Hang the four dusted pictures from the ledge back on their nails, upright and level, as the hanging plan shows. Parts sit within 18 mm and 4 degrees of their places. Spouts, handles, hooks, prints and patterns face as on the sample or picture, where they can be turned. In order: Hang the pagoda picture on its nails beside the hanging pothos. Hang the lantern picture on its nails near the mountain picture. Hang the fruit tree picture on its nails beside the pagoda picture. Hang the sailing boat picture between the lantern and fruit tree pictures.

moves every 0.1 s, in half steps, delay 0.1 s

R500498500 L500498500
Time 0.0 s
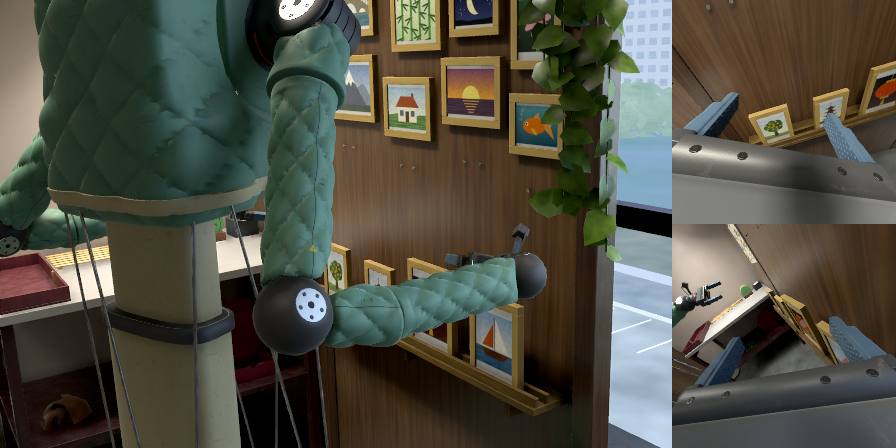C513 R567618635476516596594529519110e479597510 L451606761591521536525541412110e304594663

E510490
E533468
E558443
E570430
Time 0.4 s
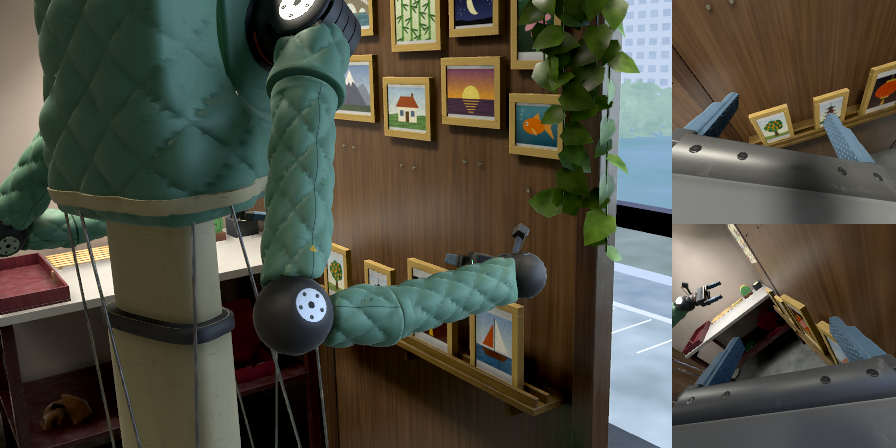C513 R567618635476516596594529519110e479597510 L451606761591521536525541412110e304594663

E560440
hold
hold
hold
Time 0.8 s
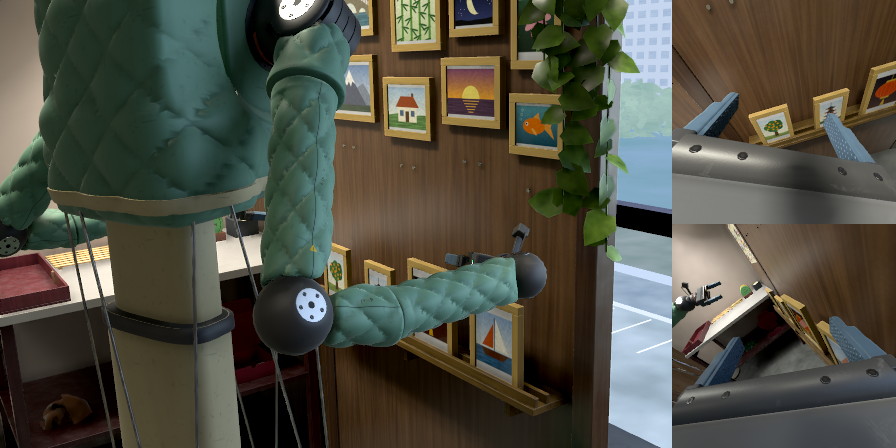C513 R567618635476516596594529519110e479597510 L451606761591521536525541412110e304594663

hold
hold
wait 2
B498500498
B490502494
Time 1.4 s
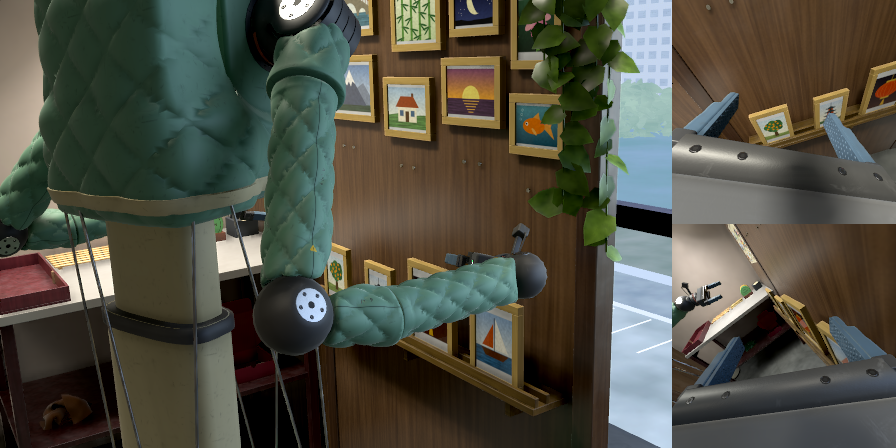C513 R567618635476516596594529519110e479597510 L451606761591521536525541412110e304594663

B480504487
R494496494 B469506480
B461507474
B453509470
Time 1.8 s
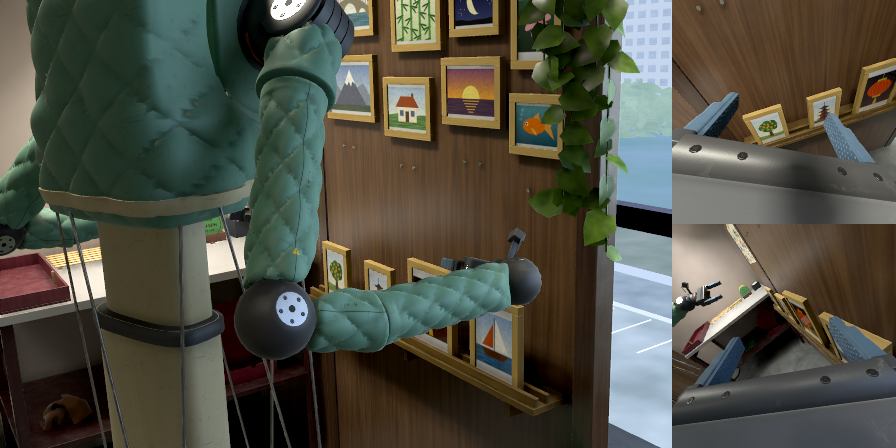C513 R563618625479517596594530516110e469596502 L451606756592521532522541411110e299593662

B447511466
B445511464
B442511462
B443511463
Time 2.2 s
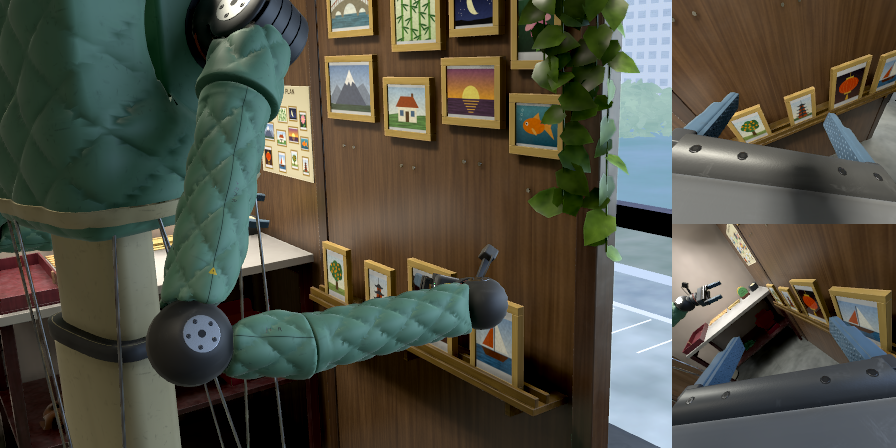C513 R546618597488516598595529506110e442596485 L447606738595521523513541410110e288594660

B446511464
B452510468
B459508474
B466506479
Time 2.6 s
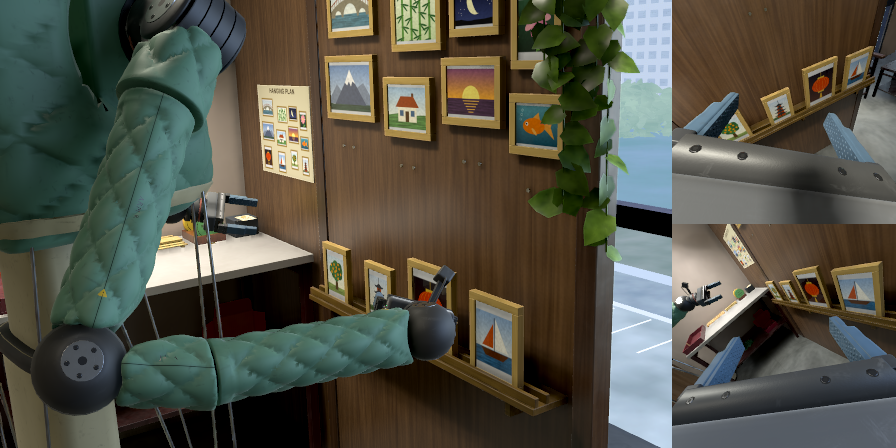C513 R525617570499516599596529496110e411597470 L442606720597520514504541409110e276594660

B477504485
B488502492
hold
hold
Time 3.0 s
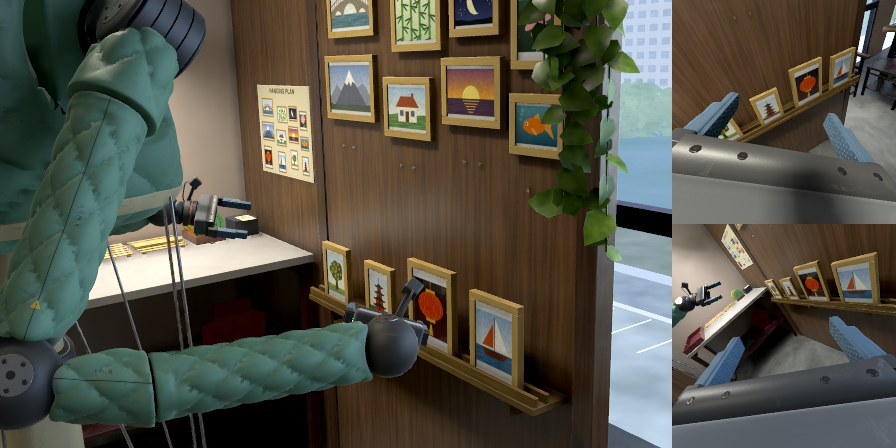C513 R515617558503516599595529492110e397597463 L439606713598520509500541409110e271594660

hold
hold
hold
hold
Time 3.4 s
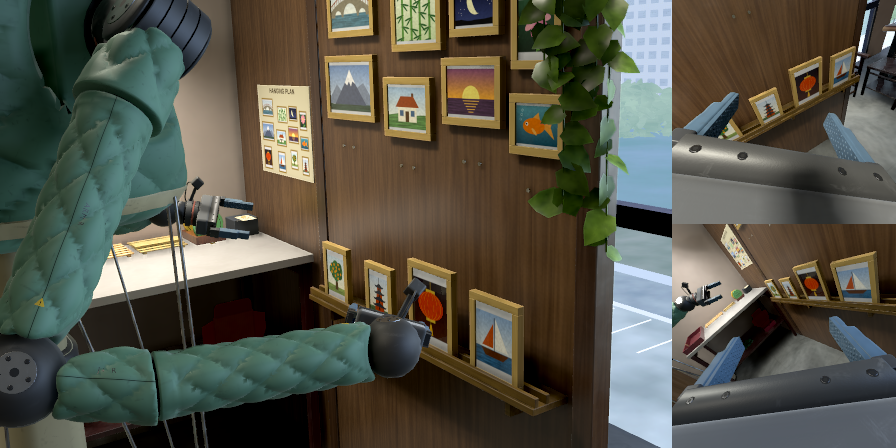C513 R516618559503516599595530492110e396597463 L440606713597521509499541409110e271594660

hold
hold
hold
hold
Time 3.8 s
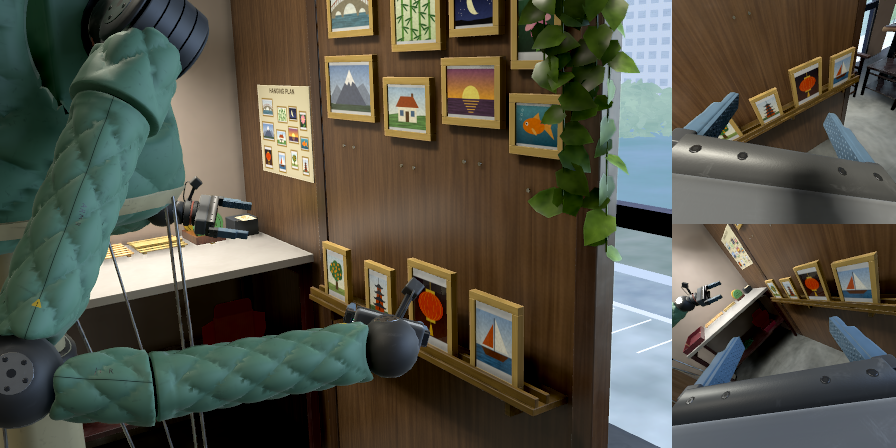C513 R515618559503516599595529492110e396597463 L439606713597521509500541409110e271594660

L501500499
L504504496504502501500
L509508494507504504500
L516514493510504504500
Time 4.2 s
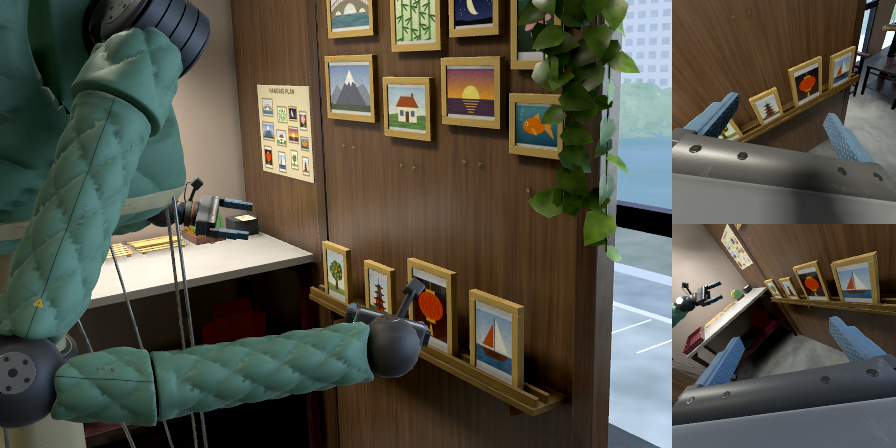C513 R516618559503516599595529492110e396597463 L440607713597521509499542409110e271594660

L521520490514506506500
L526526489517508509500
L528532486520510509500
L533538485524512510500e524512530
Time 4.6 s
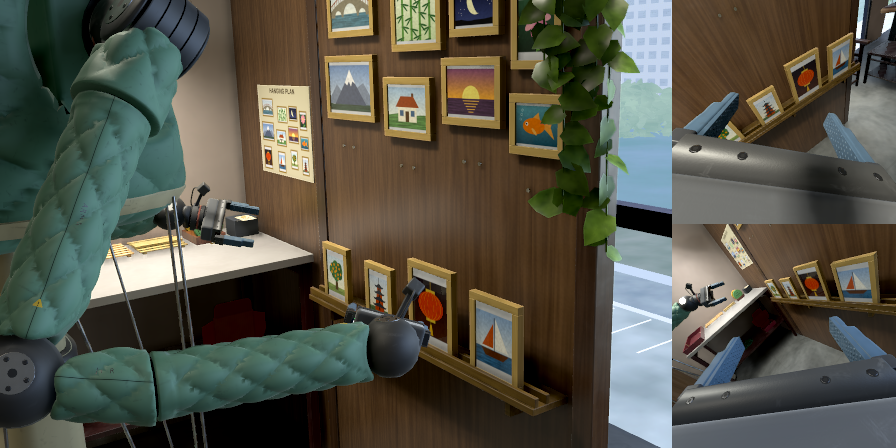C513 R516618559503516599595529492110e396597463 L444611711597525506493550414110e274597662

L536542482527514513500e528512534
L540544481531516514500
L541548479534518515500
L543552478537518515500e539516537
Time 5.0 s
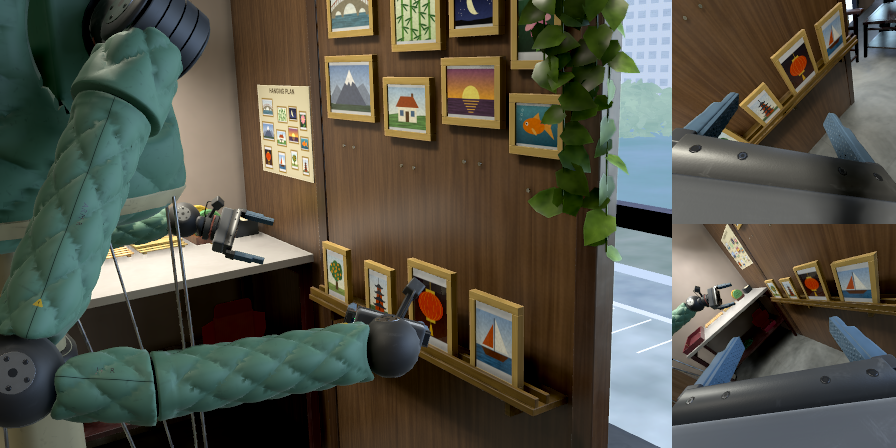C513 R516618559503516599595529492110e396597463 L452620707595532502480565427110e281600668

L546556478541520516500e543516542
L547558479545522517500e548516543
L545558481546524519500e550516543
L545562484551526520500e553514549
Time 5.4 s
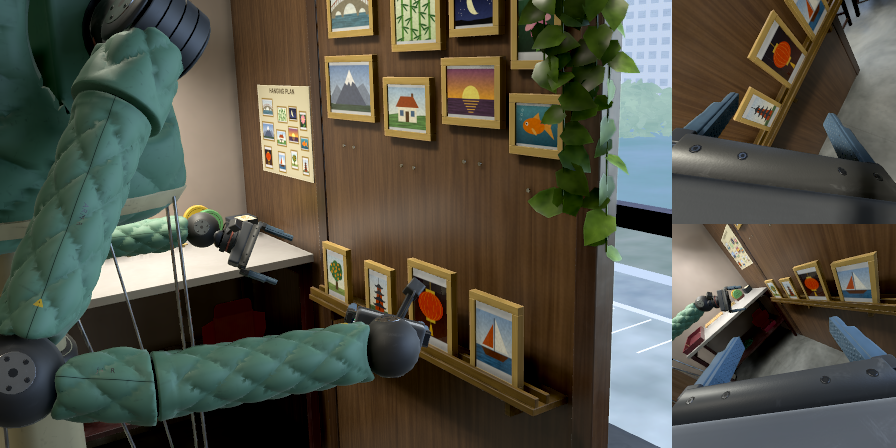C513 R516618559503516599595530492110e396597463 L462632703591542500463580453110e290603676

L543560486552528519500e553512549
L543560489555528519500e555508550
L540558495559528520500e556506552
L540556500562530521500e559502554
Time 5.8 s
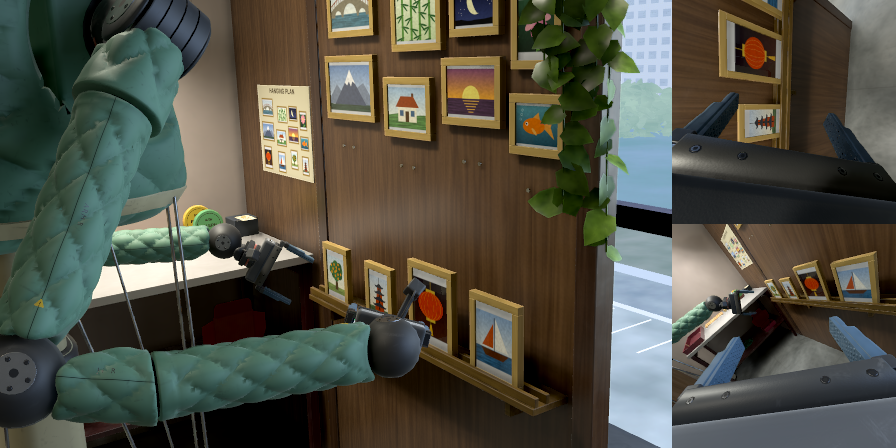C513 R516618559503516599595530492110e396597463 L472646700584554502446584495110e301606686

L538554508565532521500e562500554
L537550515565532521500e562498554
L532544519565530521500e559496554
L531538526568530521500e560492556
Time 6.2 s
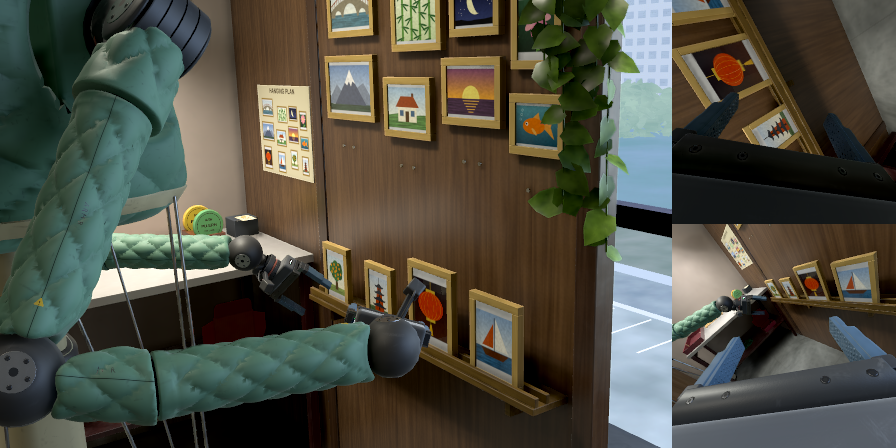C513 R516618559503516599595530492110e396596463 L481658701577563512439565545110e314606697

L531530531569530519500e560486556
L531524537571530518500e559484554
L529516541572528519500e559482554
L528510546571528518500e556480552
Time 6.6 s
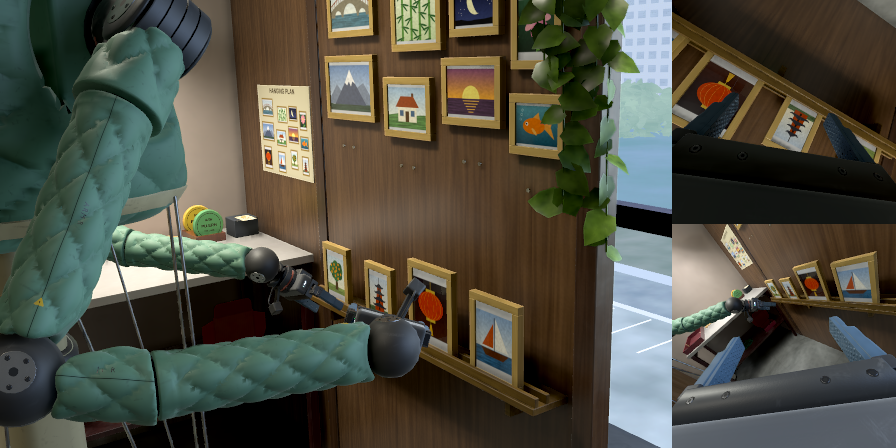C513 R516618559503516599595530492110e396596463 L488666708572564528447523582110e326604708

L526502547569526516500e552478550
L526496550569526516500e552476550
L526488547568524515500e550474546
L524482547566522513500e548472543
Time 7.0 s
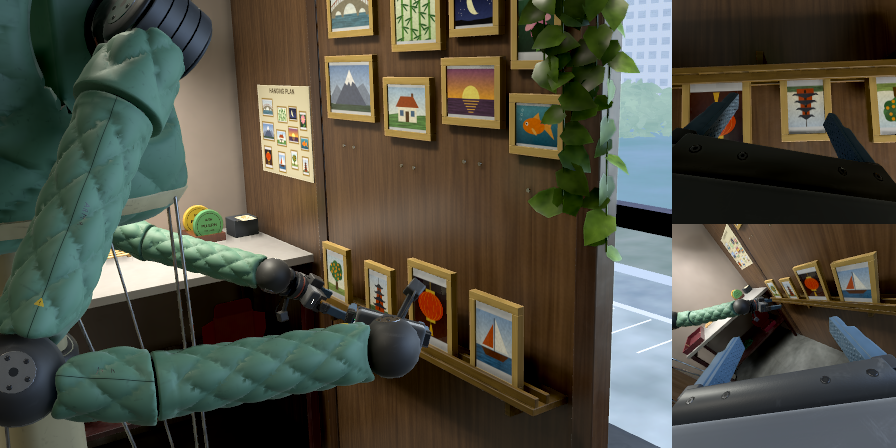C513 R516618559503516599595530492110e396597463 L494667718572553545465472589110e337600719

L524478544565522512500e545472540
L521476541562520512500e541474539
L521474538559518509500e538474536
L518472536556516509500e536474534
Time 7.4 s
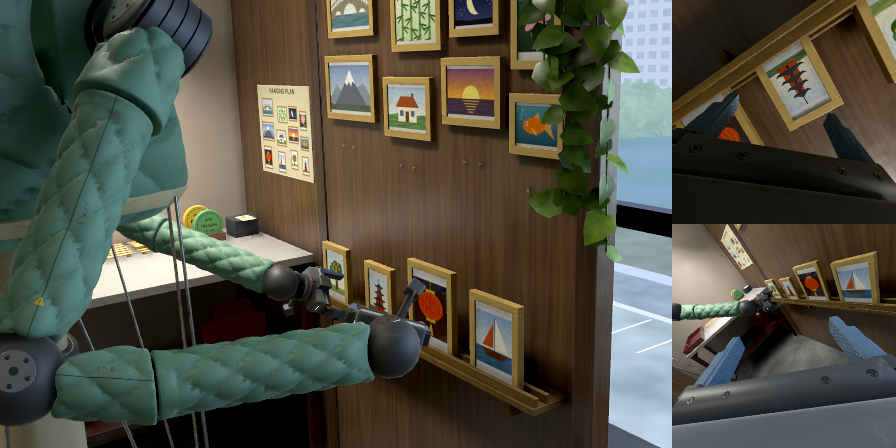C513 R516618559503516599595530492110e396596463 L499663728575536555483430569110e346594728

L517470531552514508500e532472530
L514472528548514506500e529474527
L512472524544514505500e527476524
L511476520541512505500e524480521
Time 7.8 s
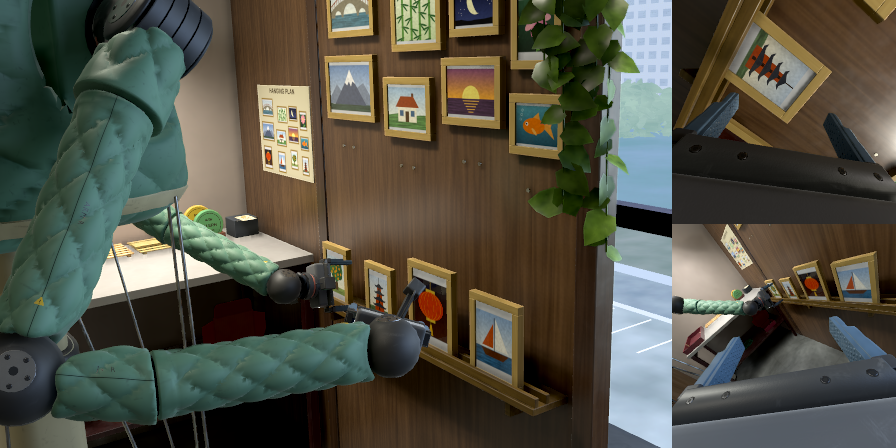C513 R516618559503516599595530492110e396596463 L503658735580518557494408538110e353588734

L508478514535508505500e522482517
L505480514531508503500e518484516
L506482511524508502500e515486513
L504484510520506500500e513490510
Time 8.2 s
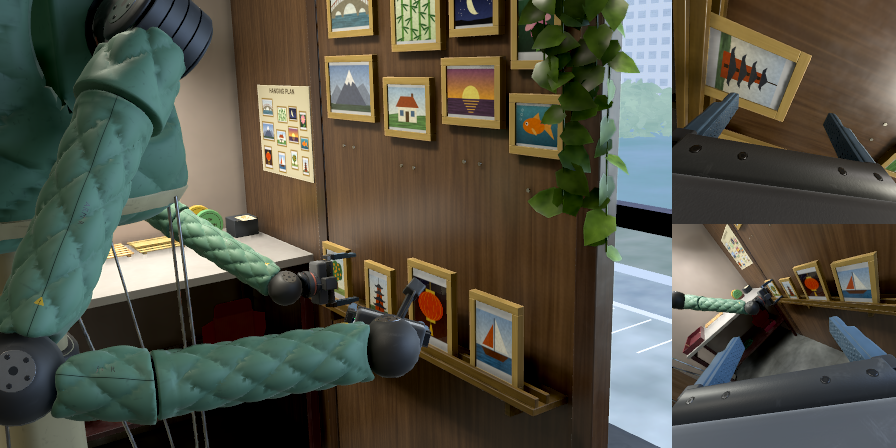C513 R516618559503516599595530492110e396596463 L505654738584507555499401515110e357583739

L503488506516504502500e511492506
L500490503510502502500e508494506
L499494501
hold
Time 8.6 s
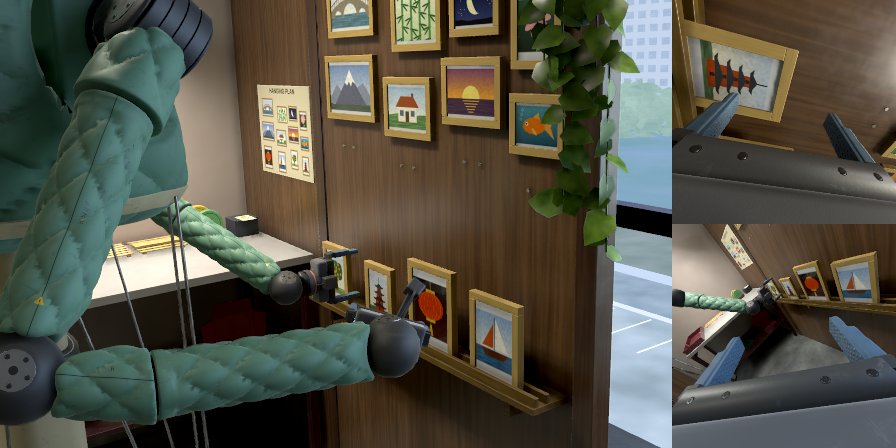C513 R516618559503516599595530492110e396596463 L506651740586500551500400501110e358581741

hold
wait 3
L497496497
L497494497
hold
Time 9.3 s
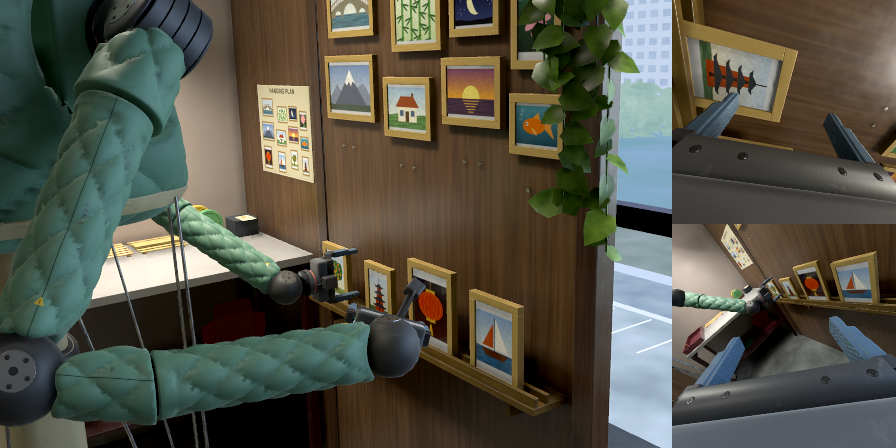C513 R516618559503516599595530492110e396596463 L506651740586500551500400501110e358581741

hold
hold
L514500509501500499460
L531502520501500499460
L545502526500500500460
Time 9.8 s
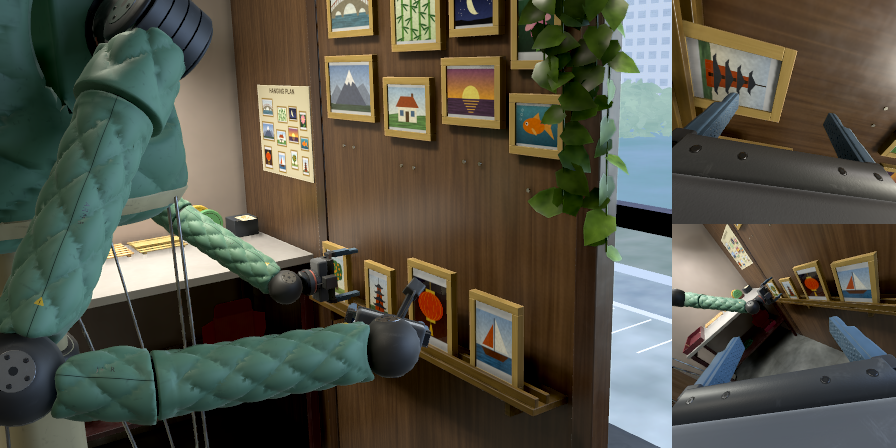C513 R516618559503516599595530492110e396596463 L507651741586500551500400500106e359581741

L551500529500500500460
L546498527500500500470
L535498522e538498499
L524496516
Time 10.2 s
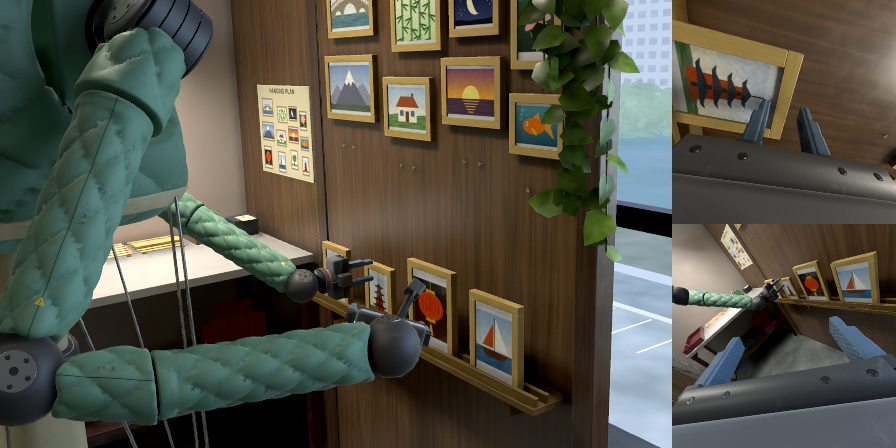C513 R516618559503516599595530492110e396596463 L517652747586500551500400500036e367583739

L517494512
L508498503
L501498501
hold
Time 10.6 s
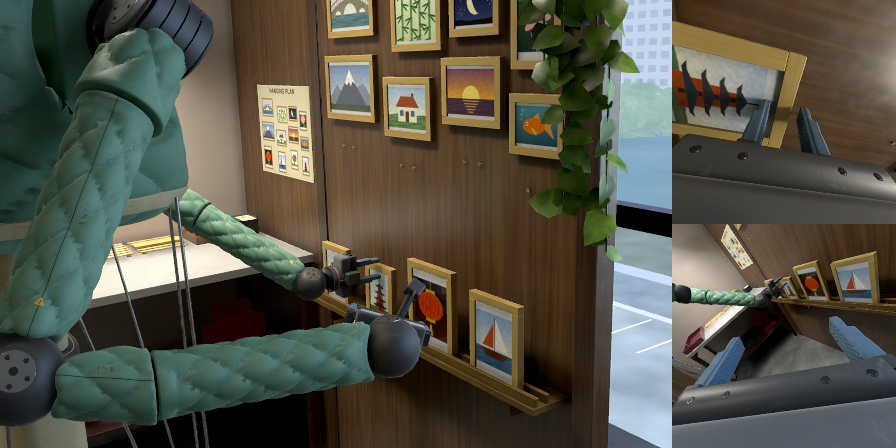C513 R516618559503516599595530492110e396596463 L522652749586500551500400500036e371582739

hold
L499498499500500500464
hold
hold
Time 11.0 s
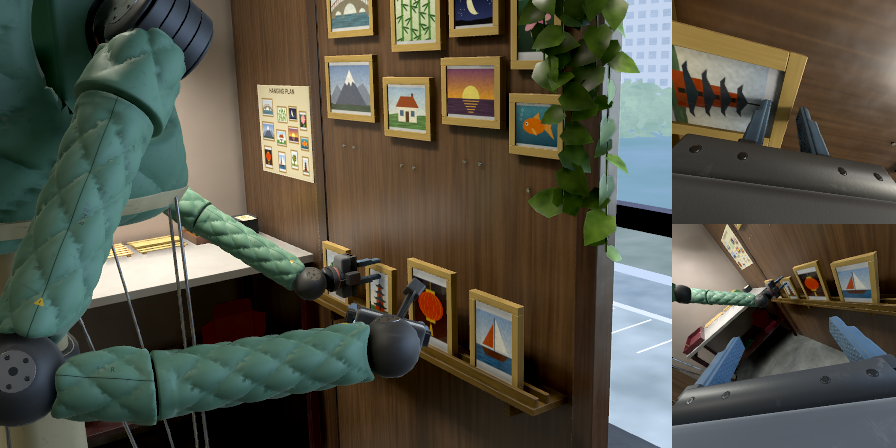C513 R516618559503516599595530492110e396596463 L522652750586500551500400500023e371582739

hold
L499492499
L500474497
L501450496
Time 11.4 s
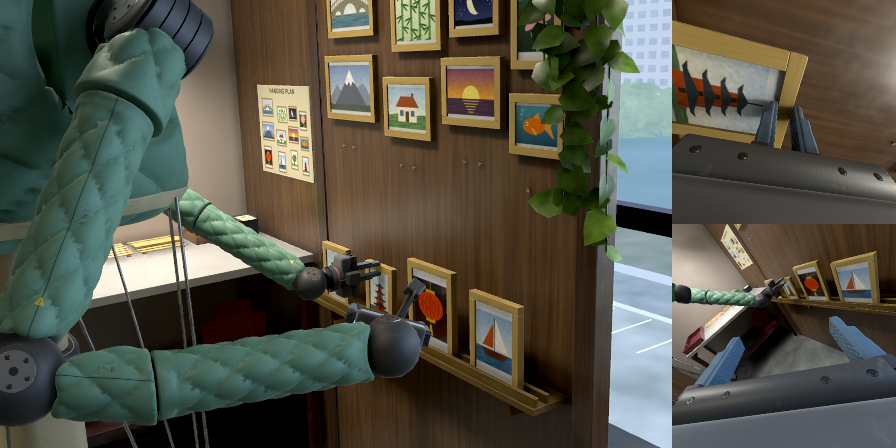C513 R516618559503516599595530492110e396596463 L522652749586500551500400500018e371582739

L501420493e487472524
L502400490e483464531
L503388492e484460532
L504384490e486460531
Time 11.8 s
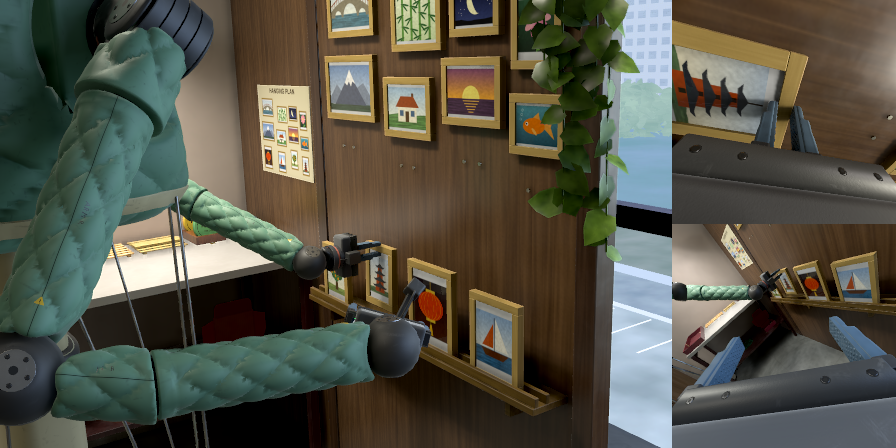C513 R516618559503516599595530492110e396596463 L522635748586501551500400501018e367577744

L504382490e487460530
L504384490e491462528
L504382487e493460527
L504384487e498462524
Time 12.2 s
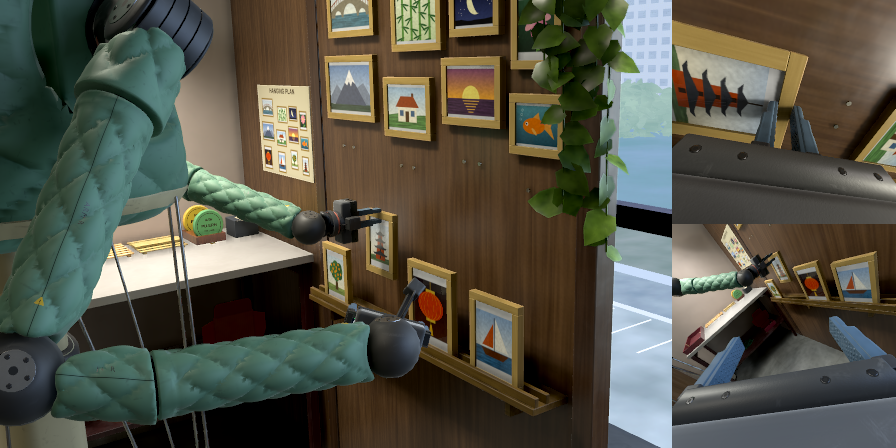C513 R516618559503516599595530492110e396596463 L523611746586501551500400501018e363568751

L512390478e508466520
L519394465e521474516
L533416442e544492502
L546442421e565510489
